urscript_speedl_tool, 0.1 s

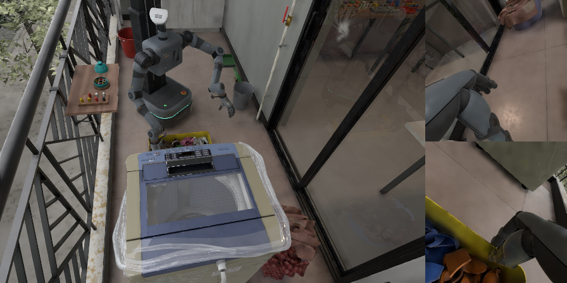R -289 1672 1177, -2 99 14, 22 14 -97, 0, tips 17 39 124, 24 53 126, 6 54 124, -13 53 121. L 235 1454 1511, 0 100 0, -79 0 61, 96, tips 17 13 122, 29 -106 123, 6 -107 125, -18 -107 121. Base. Camera 1770, 7 77 63, 100 -9 0

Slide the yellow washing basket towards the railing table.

speedl(in_tool([-0.106, 0.047, -0.008, 0.00, 0.00, 0.00]), a=5) # right
rq_move(255) # right
set_thumb([0.000, 0.000, 0.000]) # right
set_index([0.000, 0.000, 0.000]) # right
set_middle([0.000, 0.000, 0.000]) # right
set_ring([0.000, 0.000, 0.000]) # right
speedl(in_tool([0.000, 0.000, 0.000, 0.00, 0.00, 0.00]), a=5) # left
rq_move(0) # left
set_thumb([0.000, 0.000, 0.000]) # left
set_index([0.000, 0.000, 0.000]) # left
set_middle([0.000, 0.000, 0.000]) # left
set_ring([0.000, 0.000, 0.000]) # left
set_base([0.000, 0.000, 0.00])
